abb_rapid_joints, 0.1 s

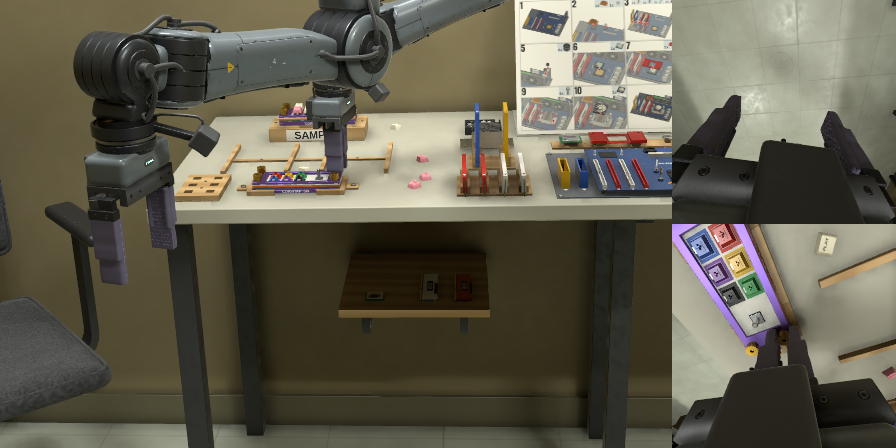R joints -22 13 -31 104 7 -79 23, 234 -119 39, 0 0 -100, 7 -100 0, 13. L joints 0 2 70 101 5 -103 -75, 166 627 169, 0 0 -100, 0 -100 0, 94. Torso joints 585. Base. Camera -470 1595 616, 36 -87 -35, -93 -37 -5
T_ROB_R: MoveAbsJ [-22.0,12.6,-31.2,104.2,6.6,-78.8,22.8], vmax, fine, tool0;
T_ROB_R: g_MoveTo 12.7;
T_ROB_L: MoveAbsJ [-0.5,2.1,69.8,100.8,5.3,-102.6,-74.9], vmax, fine, tool0;
T_ROB_L: g_MoveTo 94.0;
Set_torso [584.6];
Set_base [0.0,0.0,0.0];

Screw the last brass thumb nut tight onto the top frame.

T_ROB_R: MoveAbsJ [-22.5,10.2,-32.1,103.7,19.6,-78.7,35.9], vmax, fine, tool0;
T_ROB_R: g_MoveTo 6.7;
